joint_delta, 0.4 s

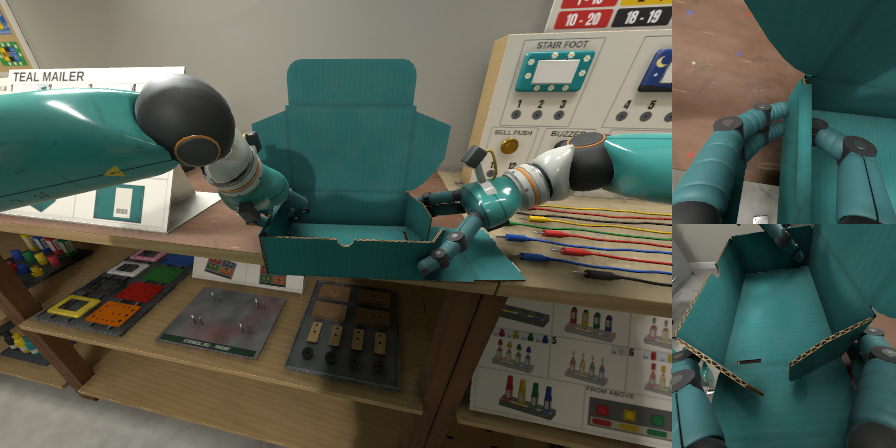R joints 54 44 -49 66 126 -61 8, 537 -96 873, 3 87 -48, 100 -4 -1, 126, tips 0 -89 136, 12 75 146, -12 74 147. L joints 52 40 -50 102 -155 72 -22, 577 117 873, 68 -10 -73, 1 -99 14, 4, tips 0 18 143, 12 -2 144, -12 -4 145. Torso joints 486. Base. Head 3 29. Camera 199 4 1070, 88 4 -48, 5 -100 0

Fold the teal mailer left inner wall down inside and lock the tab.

R500499499500500503502500t500503502i500499501m500499500 L561479389491415578527496t500483493i500514493m500518490 B500500500
